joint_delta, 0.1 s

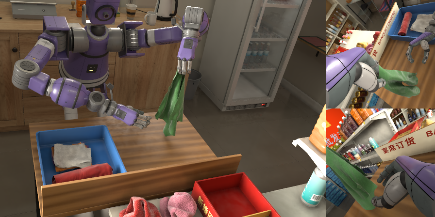R joints 117 34 -103 103 19 -6 140, 524 118 131, -24 89 -38, 97 26 1, 36, tips 15 21 124, 21 72 126, 4 72 125, -13 73 122. L joints 153 50 -85 83 102 -94 0, 537 249 353, -12 19 -97, -81 55 21, 0, tips 15 -44 123, 21 -56 125, 5 -52 124, -12 -50 122. Torso joints 339. Base. Camera 1634 -404 927, -75 41 -52, 39 91 16

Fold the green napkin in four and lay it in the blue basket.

R500500500500500500500501t500500500i500500500m500500500r500501500 Lt501489496i498509497m500502499 B500500500
